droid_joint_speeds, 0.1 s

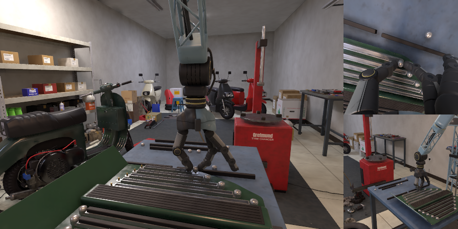R joints -22 88 -32 109 114 36 74, 537 -94 877, 0 0 -100, -99 -13 0, 13, tips 0 -19 176, 30 111 168, 0 17 178, -30 110 168. Torso joints 917. Camera 524 501 1142, 14 -97 -18, -99 -13 -2

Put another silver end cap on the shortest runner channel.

[0.00, 0.00, 0.00, 0.00, 0.00, 0.00, 0.00, 0.93, 0.000, -0.015, 0.005, 0.000, 0.000, 0.000, 0.000, 0.016, 0.005, 0.000, 0.000, 0.000, 0.000]
